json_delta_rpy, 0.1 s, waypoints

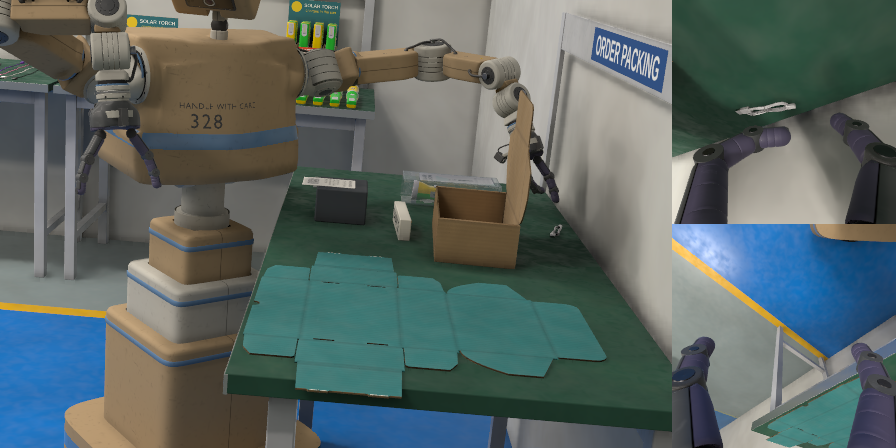R 330 -373 912, 20 0 -98, 0 100 0, 126, tips 0 -74 146, 0 74 147. L 493 597 846, 55 1 -84, -21 97 -12, 38, tips 0 53 148, 0 -2 126. Base. Camera 1968 -1190 1347, -75 61 -26, 61 79 8

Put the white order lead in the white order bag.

{"right": {"position": {"x": -0.4, "y": -0.6, "z": -0.2}, "rotation": {"roll": 0.7, "pitch": 0.0, "yaw": 0.1}}, "left": {"position": {"x": 26.0, "y": -2.3, "z": -3.3}, "rotation": {"roll": -0.3, "pitch": -3.3, "yaw": 3.0}, "grip": 0.27, "thumb": {"thumb_x": 0.0, "thumb_y": -1.2, "thumb_z": 0.2}, "index": {"index_x": 0.0, "index_y": 1.4, "index_z": -0.7}}, "base": {"forward": 0.1, "left": 0.3, "turn_left": -0.1}}
